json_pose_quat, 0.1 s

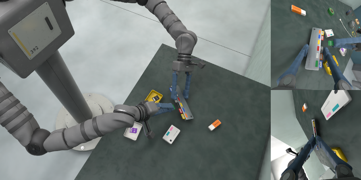R 646 128 68, 42 73 -54, -33 -43 -84, 1. L 652 221 40, 37 -67 -64, -52 -72 45, 56. Camera 740 -242 897, -29 38 -88, 82 57 -2
{"right": {"position": [0.646, 0.128, 0.068], "rotation": [0.470, -0.838, 0.257, -0.105], "gripper": 0.001}, "left": {"position": [0.652, 0.221, 0.040], "rotation": [0.317, 0.885, -0.197, 0.279], "gripper": 0.056}}

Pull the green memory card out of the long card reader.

{"right": {"position": [0.633, 0.096, 0.080], "rotation": [0.473, -0.847, 0.228, -0.089], "gripper": 0.000}, "left": {"position": [0.651, 0.221, 0.040], "rotation": [0.266, 0.868, -0.280, 0.312], "gripper": 0.045}}
